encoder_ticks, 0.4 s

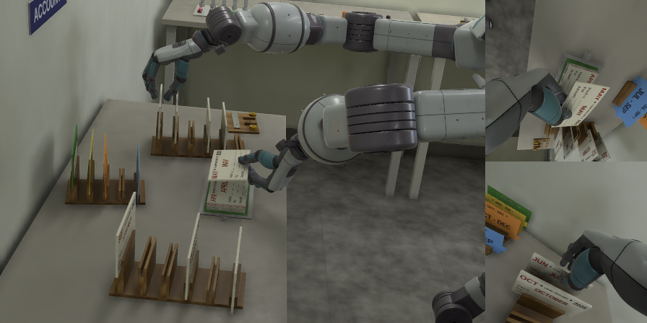R joints 104 49 -72 81 56 -50 31, 965 -316 165, 21 3 -98, 97 11 21, 15, tips 21 40 153, 34 75 154, 9 75 154. L joints 127 34 -121 120 32 -41 -98, 716 -52 93, 78 -61 -16, 16 -5 99, 0, tips 21 -48 152, 30 -65 155, 6 -67 154. Torso joints 407. Base. Camera 710 1671 907, 1 -91 -42, -100 -5 8
3234,2601,1230,2969,2686,1475,2403,15,21,40,153,34,75,154,9,75,154,3491,2433,674,3416,2415,1580,938,0,21,-48,152,30,-65,155,6,-67,154,407,0,0,2048

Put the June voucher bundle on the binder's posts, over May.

3225,2599,1231,2964,2687,1482,2402,15,21,39,153,34,76,155,9,75,154,3476,2430,673,3408,2402,1582,939,0,26,-82,136,29,-40,142,7,-55,148,407,0,0,2048
